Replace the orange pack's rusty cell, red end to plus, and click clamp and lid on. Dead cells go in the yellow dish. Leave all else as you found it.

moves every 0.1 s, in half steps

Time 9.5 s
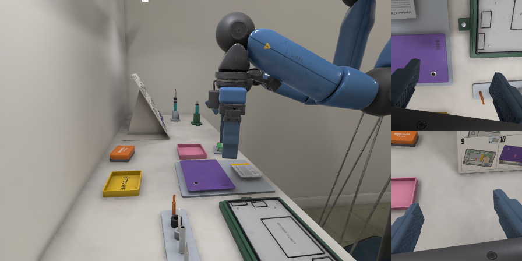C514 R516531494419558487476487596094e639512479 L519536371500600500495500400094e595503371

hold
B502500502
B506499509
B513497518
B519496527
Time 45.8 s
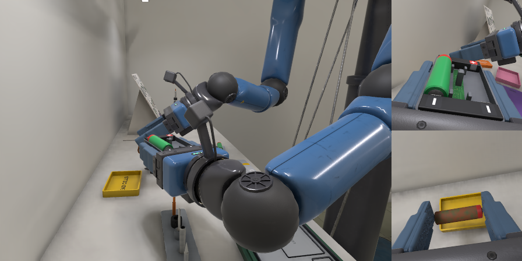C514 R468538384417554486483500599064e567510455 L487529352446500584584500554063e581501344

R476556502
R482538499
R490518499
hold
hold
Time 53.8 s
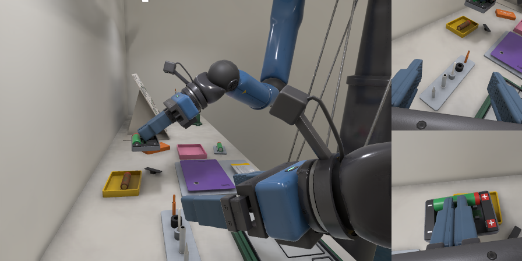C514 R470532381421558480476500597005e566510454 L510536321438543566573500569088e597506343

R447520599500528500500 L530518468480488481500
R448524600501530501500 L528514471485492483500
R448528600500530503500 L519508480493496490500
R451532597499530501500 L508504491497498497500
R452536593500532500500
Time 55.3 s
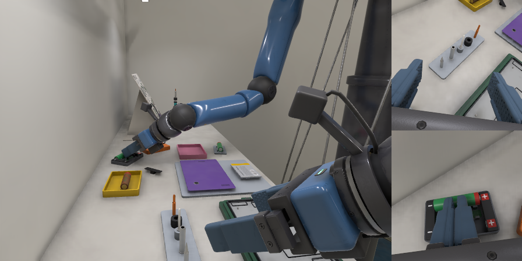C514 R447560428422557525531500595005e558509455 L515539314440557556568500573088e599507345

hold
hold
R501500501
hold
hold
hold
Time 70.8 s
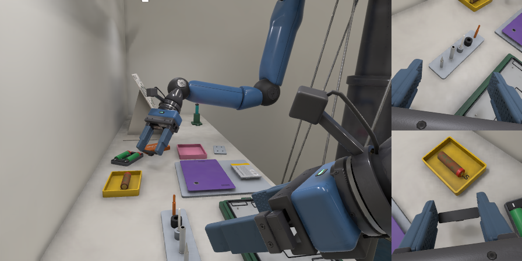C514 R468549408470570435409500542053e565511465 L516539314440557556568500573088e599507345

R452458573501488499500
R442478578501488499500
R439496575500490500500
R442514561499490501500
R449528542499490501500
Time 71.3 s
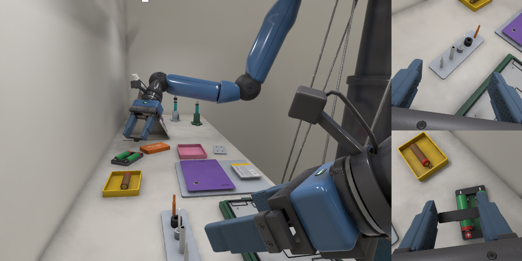C514 R453547427477570432405501532053e548507468 L515539314440557556568500573088e599507345

R462532519499494501500
R479528502
R491516497
hold
R501500499500498500500
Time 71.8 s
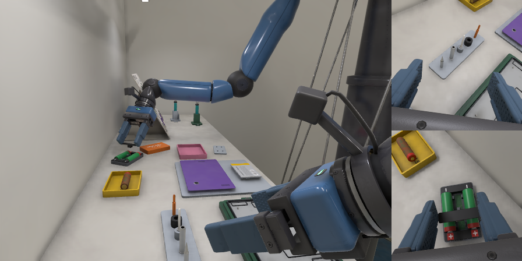C514 R449552428478569431405500531053e541504468 L515539314440557556568500573088e599507345

hold
R500500500500500500500
R499500499
R497506489
R495514479500502500500
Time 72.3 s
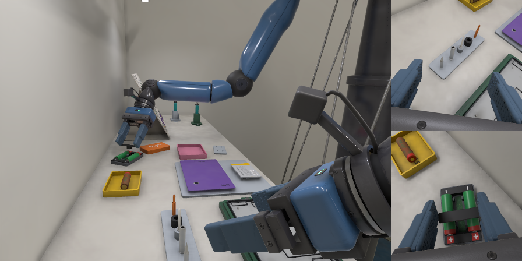C514 R448553426479569431405500530053e541504468 L515539314440557556568500573088e599507345

R495522482
R496524490
R497522497
R500516500
R501510501
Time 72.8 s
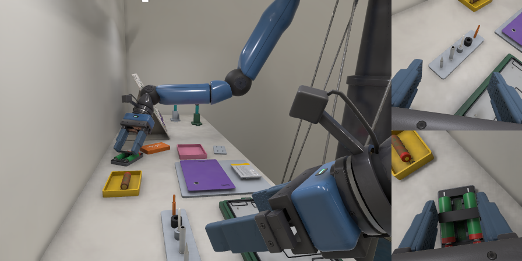C514 R448557424478569431405500531053e539503467 L516539314440557556568500573088e599507345

hold
hold
hold
hold
R500506500
R500510500
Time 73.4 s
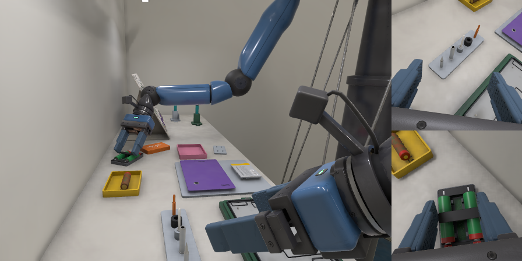C514 R448558424478569431405500531053e539503467 L516539314440557556568500573088e599507345

R500512500
R500514500
R500516500
R500520500
hold
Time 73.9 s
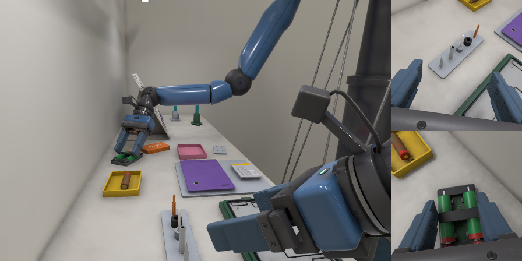C514 R448558424478569431405500531053e539503467 L516539314440557556568500573088e599507345

hold
hold
R500510500
R500500500504500498511
R501498499 L497500500
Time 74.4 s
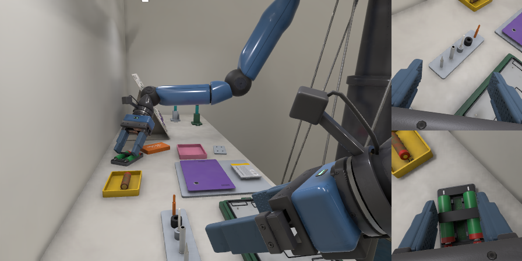C514 R448558424478569432405500531053e539503467 L515539314440557556568500573088e599507345

R500498500500500500500
hold
hold
hold
R500496500
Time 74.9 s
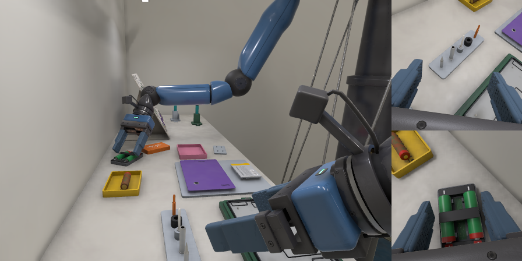C514 R448558424478569431405500531064e539503467 L516539314440557556568500573088e599507345

R501482501
R504466501500502500514
R514450511500508500500
R527442523500516500500
R542444540499522501500
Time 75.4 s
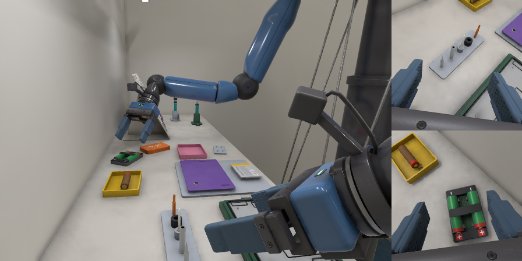C514 R452546428472569434408500539078e546506468 L515539314440557556568500573088e599507345

R552450553499526501500
R555468567500528500500
R554486574500530500500
R548508577500530500500
R538526573500530500500
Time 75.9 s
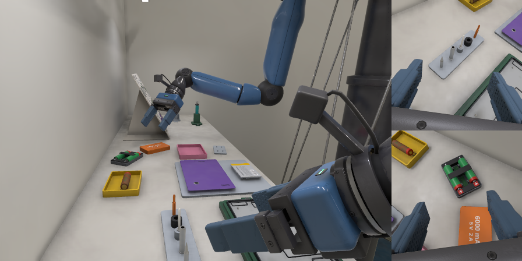C514 R466542447454569444422499563078e569512469 L516539314440557556568500573088e599507345

R525540563500530497500
R512548548500526497500
R499546527500516500500
R492536509
R494518500
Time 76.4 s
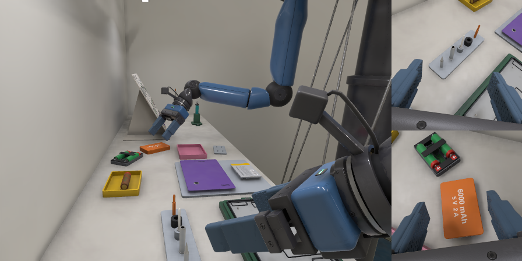C514 R467553455447569451433500574078e577512469 L515539314440557556568500573088e599507345

hold
hold
R491512492
R480524483501502499500
R478530482
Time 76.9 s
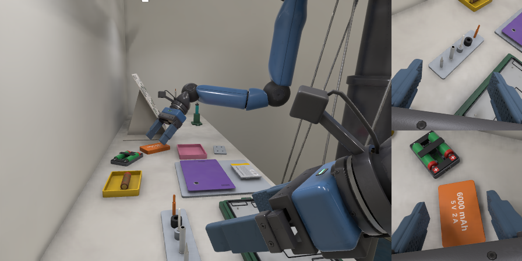C514 R465556453447570452433500575078e575512469 L516539314440557556568500573088e599507345

R481530485
R491526492
R497518497
R500508500
hold
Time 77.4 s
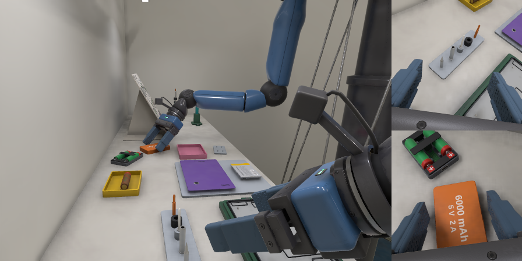C514 R463562451447570452433500575078e573512469 L515539314440557556568500573088e599507345

hold
R501500501500500500470
hold
hold
hold
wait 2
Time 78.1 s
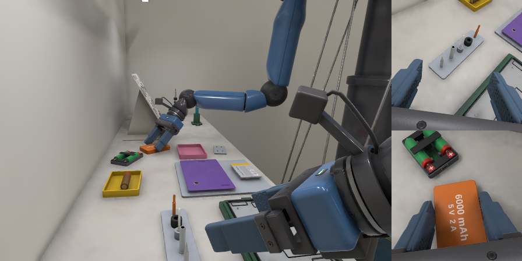C514 R463562452447570452433500575059e573512469 L515539314440557556568500573088e599507345

hold
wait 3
R498480496
R494462489499496501500
R484452473497482503500
R475452460497470503500
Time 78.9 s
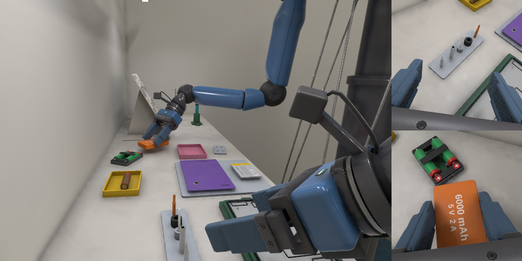C514 R461555449449569449429500571059e571512469 L516539314440557556568500573088e599507345

R468466455499464501500
R468482458500462500500
R471494464501462499500
R475504471501464499500
R482508475501468499500
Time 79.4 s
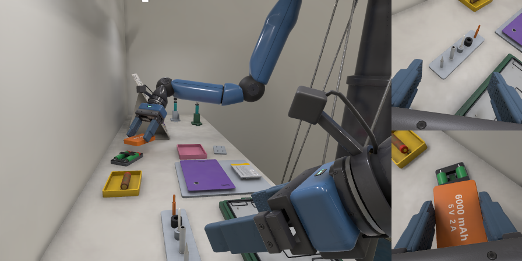C514 R453551438469569434409500542059e551508471 L515539314440557556568500573088e599507345

R488508478504474498500
R494506486503486500500
hold
hold
hold
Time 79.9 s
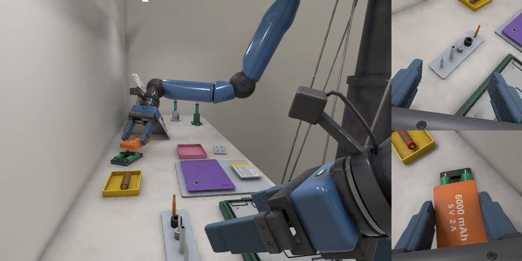C514 R451552435478570432405500531059e544505470 L515539314440557556568500573088e599507345

R494500483
R486502462
R483504451500502500500
R483510451
R491520466500502500500
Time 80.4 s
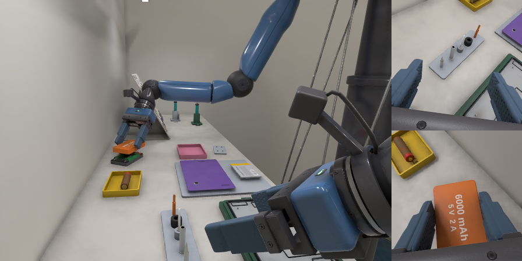C514 R448554425477570432405500532059e541504467 L515539314440557556568500573088e599507345

R497526486
R499524499
R499518501
R500512500
R500510500
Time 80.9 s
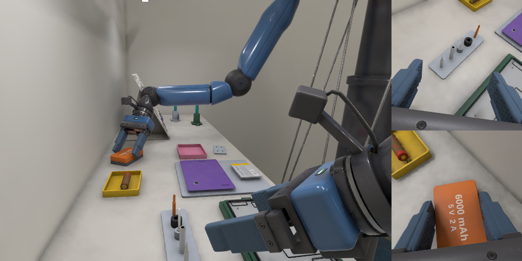C514 R447559423477570432405500532059e539503467 L515539314440557556568500573088e599507345

R500512500
R501516501
R501518501
R501522501
R500526500
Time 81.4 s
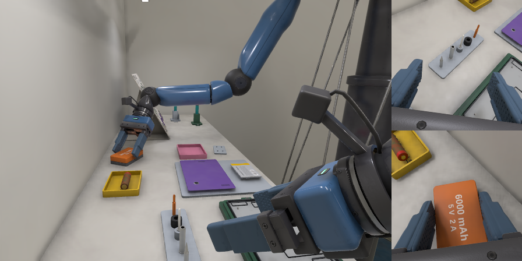C514 R447559423477569432405500532059e539503467 L516539314440557556568500573088e599507345

R500528500
hold
hold
hold
R503514500
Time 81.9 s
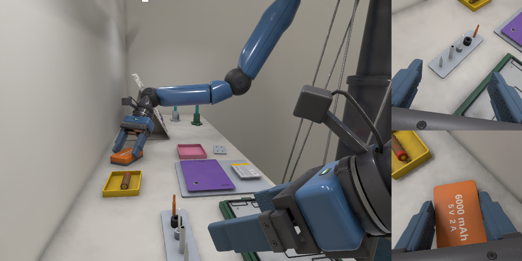C514 R447559423477569431405500532059e538503467 L516539314440557556568500573088e599507345

R503502500504500498511
R503498500
hold
hold
R500494500
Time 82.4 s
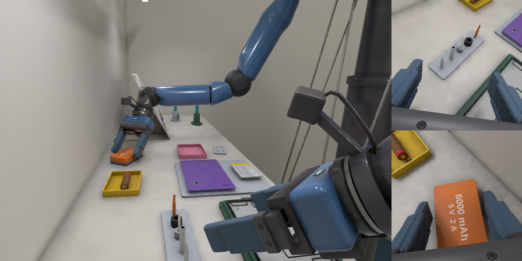C514 R447559423477570432405500532070e539504467 L515539314440557556568500573088e599507345

R500482500
R500466503499502501508
R503452508496512502500
R509440517492522503500
R516436527487526505500
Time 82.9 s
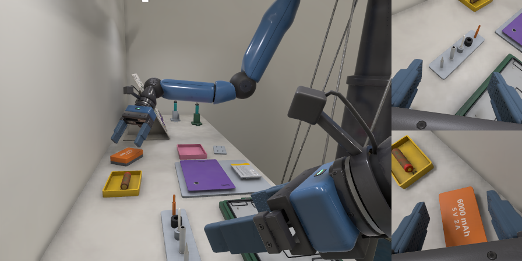C514 R448549425470568433408500540078e546506467 L515539314440557556568500573088e599507345

R521434536486528506500
R521438539487530507500
R519444538489530506500
R515454531492522506500
R510466521496512504500
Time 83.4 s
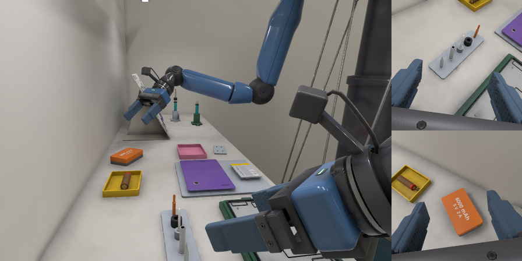C514 R453533435450558436422500562078e562511469 L516539314440557556568500573088e599507345

R504482510
hold
hold
hold
hold
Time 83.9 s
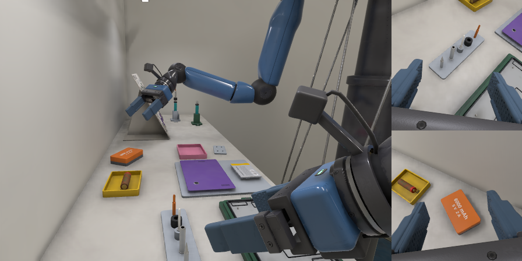C514 R454531436448558437423500564078e563511469 L515539314440557556568500573088e599507345

hold
hold
hold
hold
hold
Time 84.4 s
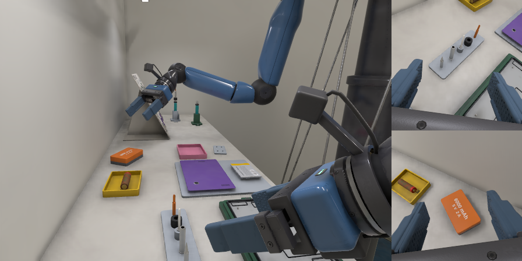C514 R454531436448558437423500563078e563511469 L515539314440557556568500573088e599507345

done
